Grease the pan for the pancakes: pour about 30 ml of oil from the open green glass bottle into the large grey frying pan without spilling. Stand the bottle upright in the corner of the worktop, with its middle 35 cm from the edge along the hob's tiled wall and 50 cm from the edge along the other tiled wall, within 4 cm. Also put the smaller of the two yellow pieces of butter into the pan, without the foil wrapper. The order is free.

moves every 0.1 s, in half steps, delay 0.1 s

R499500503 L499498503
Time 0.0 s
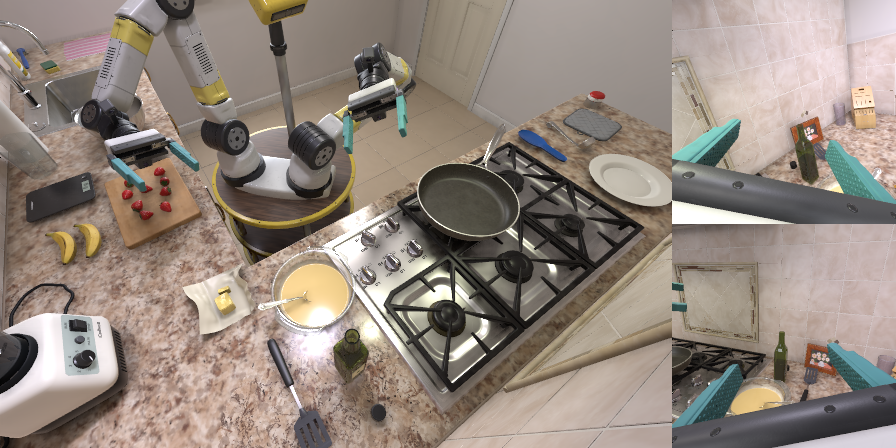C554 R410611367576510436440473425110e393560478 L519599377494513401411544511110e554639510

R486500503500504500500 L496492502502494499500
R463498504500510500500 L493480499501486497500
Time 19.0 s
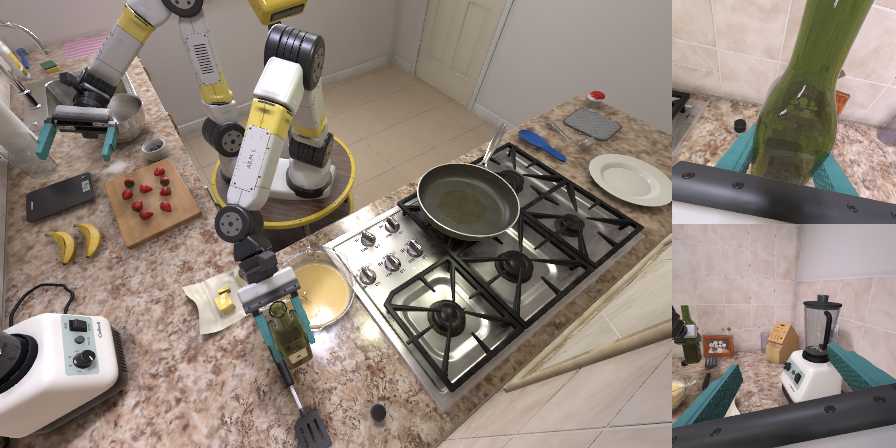C554 R347611384521510403406474477110e401561485 L476652285539552423411499455058e480568407

L403530463497518499500
L408536468497514499500
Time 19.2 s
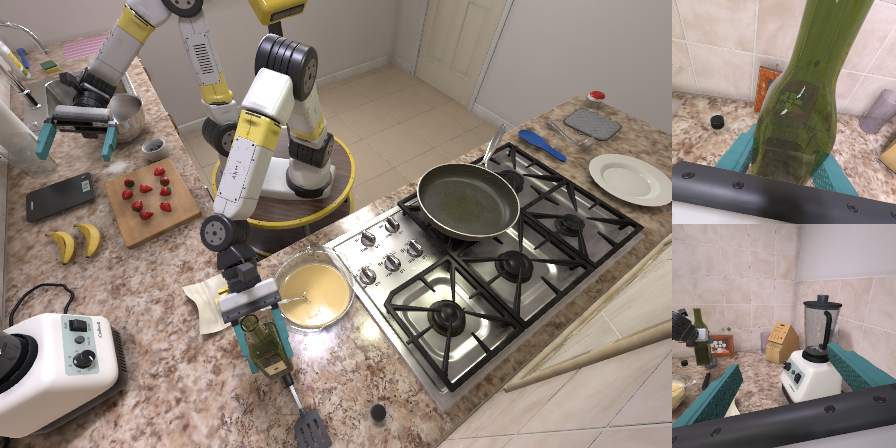C554 R347611384521510403406474477110e401561485 L465655281533551420408500461058e476571402

L409540470500512500500
L412542472500510500500
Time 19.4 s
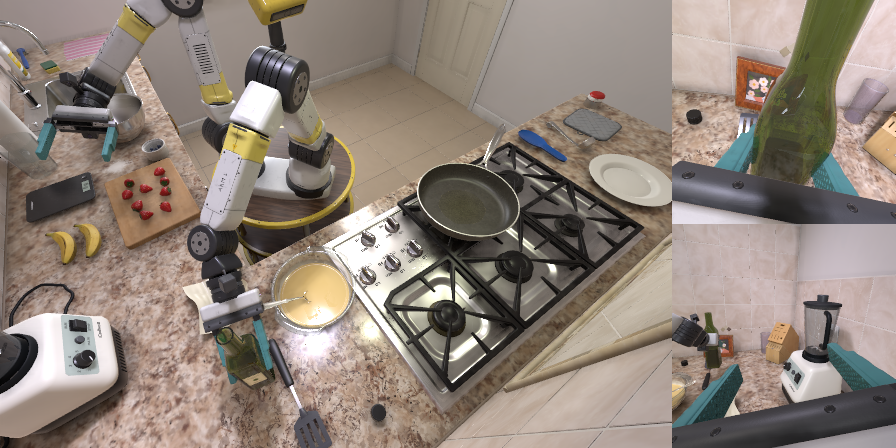C554 R347611384521510403406474477110e401561485 L454660277529550419406500466058e471574397

L427546478500508500500
L449550486500506500500
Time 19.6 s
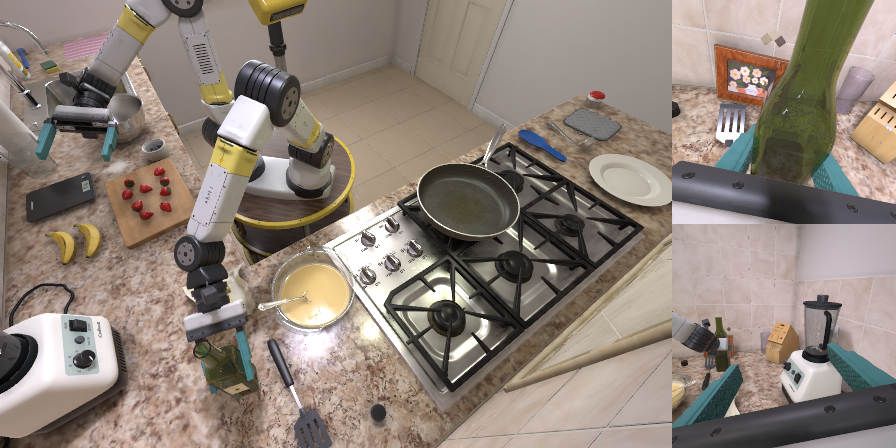C554 R347611384521510403406474477110e401561485 L444665274526550418405500469058e466578392

L477548494
L496544500
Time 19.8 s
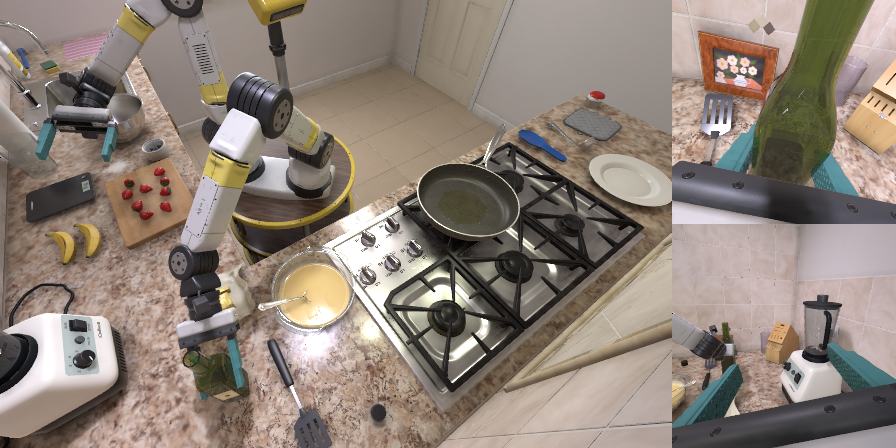C554 R347611384521510403406474477110e401561485 L440671272525550417404500471058e463582388

L504534503
L504520503
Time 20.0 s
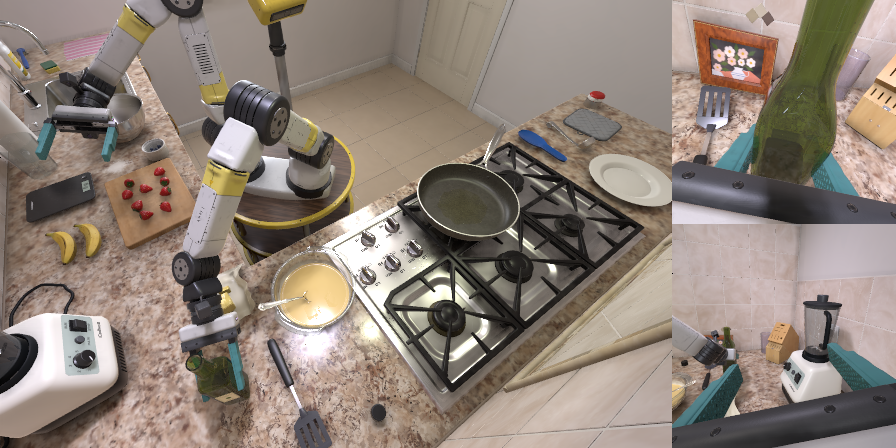C554 R347611384521510403406474477110e401561485 L439676272525550417404500471058e461585385

L504508503
hold
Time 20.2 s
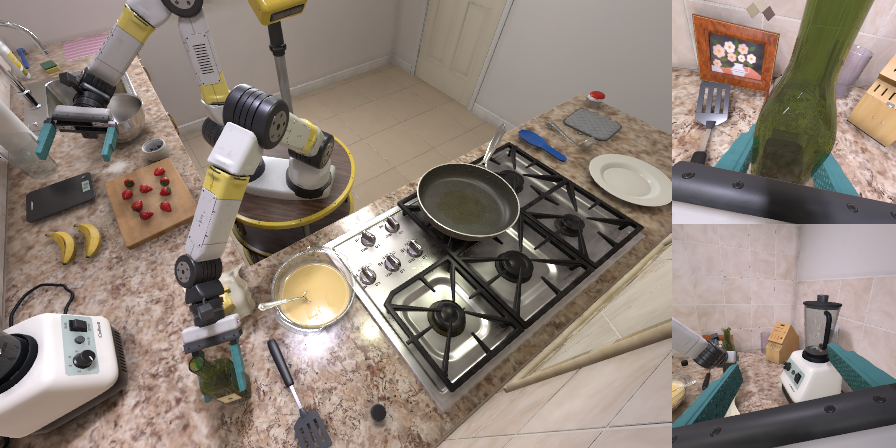C554 R347611384521510403406474477110e401561485 L439678272525550417404500471058e460586384

hold
hold
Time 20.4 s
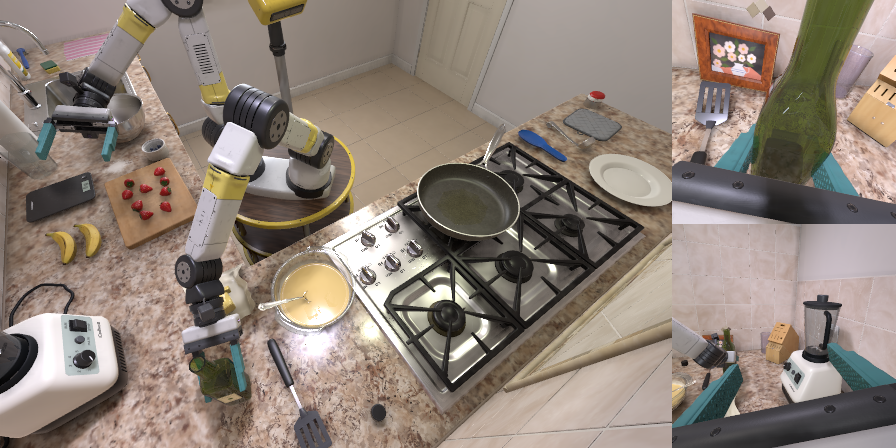C554 R347611384521510403406474477110e401561485 L440678272525550417404500471058e460586384

L502500504
hold
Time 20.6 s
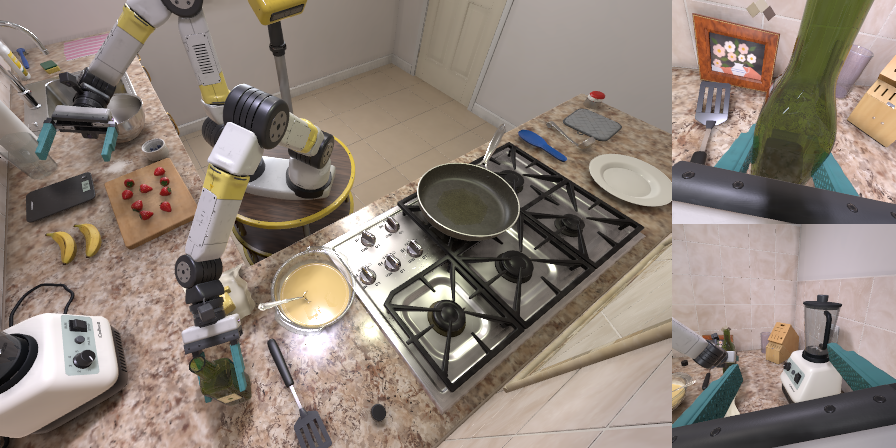C554 R347611384521510403406474477110e401561485 L440678272525550417404500471058e460586384

hold
hold
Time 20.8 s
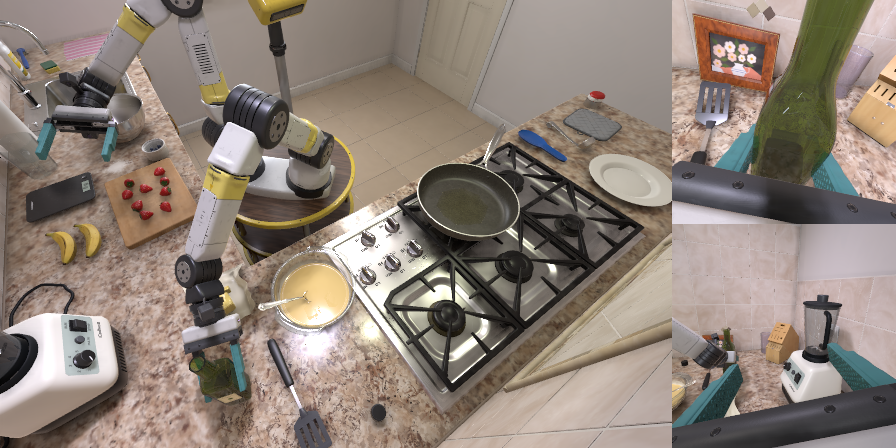C554 R347611384521510403406474477110e401561485 L440678272525550417404500471058e460586384

hold
L501496502500500500500
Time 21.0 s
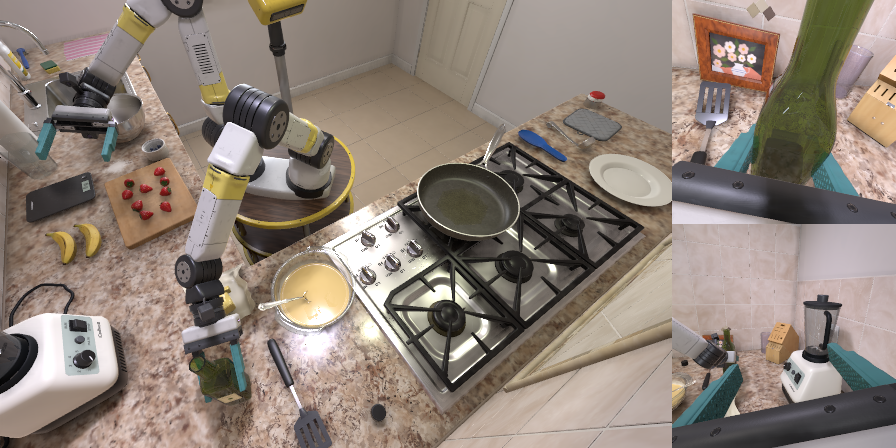C554 R347611384521510403406474477110e401561485 L440678272525550417404500471058e460586384

hold
hold
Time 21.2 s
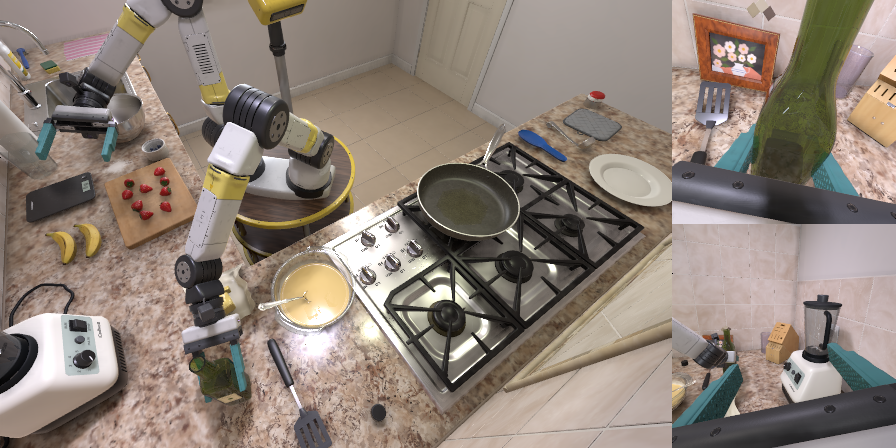C554 R347611384521510403406474477110e401561485 L440678272525550417404500471058e460586384

L502496504
hold
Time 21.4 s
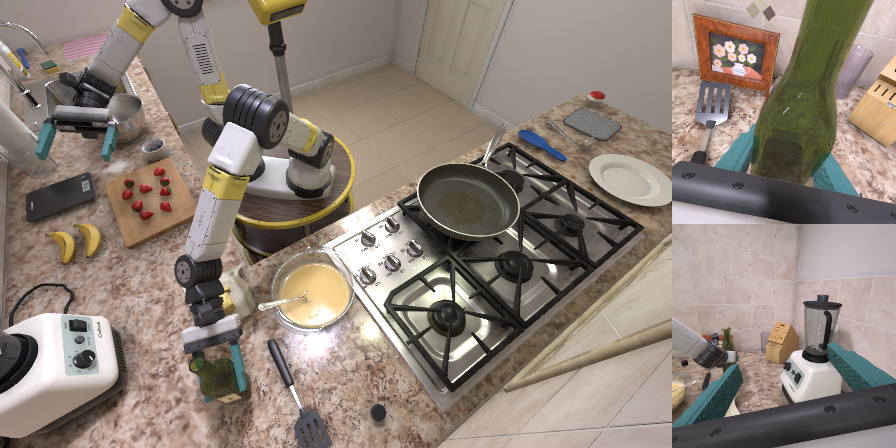C554 R347611384521510403406474477110e401561485 L440678272525550417404500471058e460586384

hold
hold
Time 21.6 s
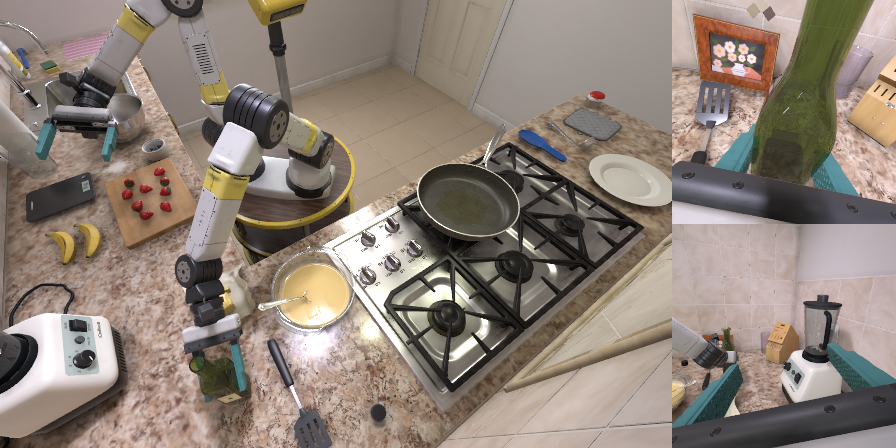C554 R347611384521510403406474477110e401561485 L440678272525550417404500471058e460586384

L501496502
L501496502500500500526
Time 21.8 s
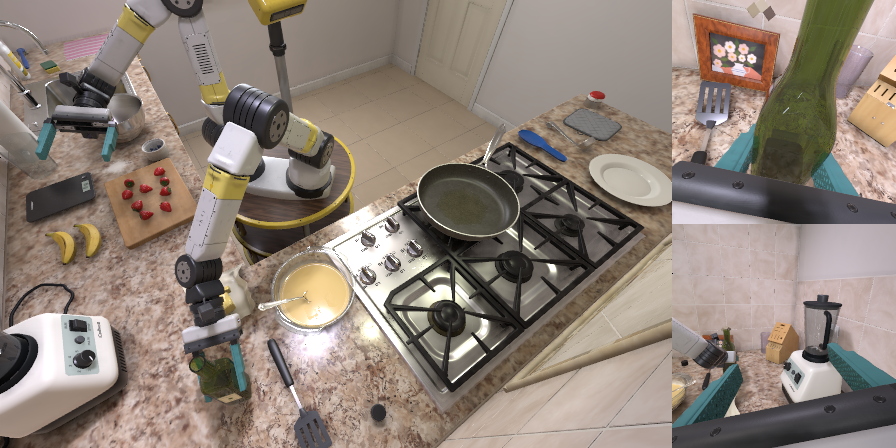C554 R347611384521510403406474477110e401561485 L440678272525550417404500471058e460586384

L501498502
hold
